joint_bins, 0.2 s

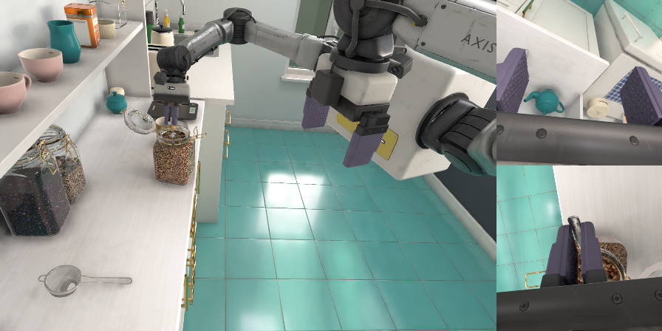R joints 100 64 -108 106 -68 51 -38, 524 -278 245, 19 53 -82, 94 -34 0, 8. L joints 131 51 -101 118 123 -97 67, 390 221 465, 0 0 -100, 0 100 0, 94. Torso joints 537. Base. Camera 677 516 673, -38 -72 -58, -91 39 11

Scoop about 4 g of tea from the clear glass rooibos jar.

119 132 128 126 130 122 118 0 128 128 128 128 128 128 128 255 128 128 128 128
